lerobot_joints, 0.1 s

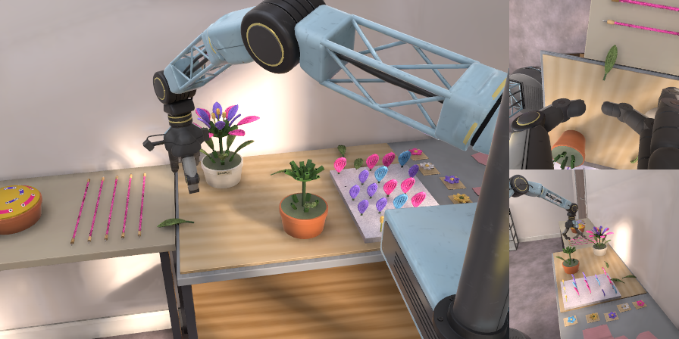R joints -47 73 -17 52 20 64 21, 717 559 143, -10 -6 -99, 98 17 -11, 24, tips 0 -25 158, 30 118 163, 0 22 160, -30 124 158. Torso joints 664. Camera -433 467 864, 86 -6 -51, -9 -100 -3
{"j1.pos": -47.1, "j2.pos": 72.6, "j3.pos": -16.9, "j4.pos": 52.5, "j5.pos": 19.6, "j6.pos": 63.7, "j7.pos": 20.8, "grip.pos": 16, "thumb_x.pos": 0.0, "thumb_y.pos": -25.4, "thumb_z.pos": 157.9, "index_x.pos": 30.3, "index_y.pos": 118.0, "index_z.pos": 162.8, "middle_x.pos": 0.0, "middle_y.pos": 21.9, "middle_z.pos": 160.3, "ring_x.pos": -30.3, "ring_y.pos": 123.9, "ring_z.pos": 157.8, "t1.pos": 663.8}

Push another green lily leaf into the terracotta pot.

{"j1.pos": -49.0, "j2.pos": 77.1, "j3.pos": -19.1, "j4.pos": 49.6, "j5.pos": 21.6, "j6.pos": 56.6, "j7.pos": 31.7, "grip.pos": 16, "thumb_x.pos": 0.0, "thumb_y.pos": -24.8, "thumb_z.pos": 157.8, "index_x.pos": 30.3, "index_y.pos": 121.7, "index_z.pos": 159.2, "middle_x.pos": 0.0, "middle_y.pos": 22.3, "middle_z.pos": 160.5, "ring_x.pos": -30.3, "ring_y.pos": 124.9, "ring_z.pos": 157.3, "t1.pos": 663.9}
